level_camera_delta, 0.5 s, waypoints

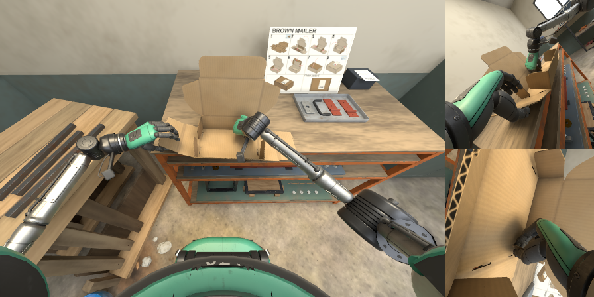R 115 478 423, 54 75 37, -75 23 62, 0, tips 13 34 124, 20 47 123, 5 50 123, -12 50 120, -28 51 109. L -188 426 338, 57 75 35, -70 66 -27, 46, tips 16 -16 124, 21 -77 125, 4 -76 126, -13 -77 122, -27 -79 109. Base. Head 0 46. Camera 495, 0 81 59, 100 0 0

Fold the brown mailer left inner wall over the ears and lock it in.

R504516499498500500500t504519493i501497498m499500500r500500500l500500500 L579443501501500535498t499497500i500500500m500500500r500500500l500500500 B500500500 E501500
